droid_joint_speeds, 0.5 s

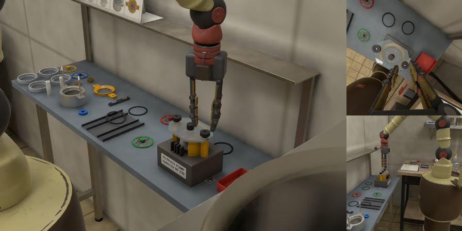R joints 31 9 27 99 0 45 136, 480 -270 177, 0 0 -100, 23 -97 0, 35. Torso joints 261. Camera -467 -687 748, 78 41 -48, 47 -88 0

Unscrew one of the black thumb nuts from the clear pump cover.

[0.01, 0.04, 0.04, 0.00, 0.02, -0.09, 0.87, 0.73, 0.000]
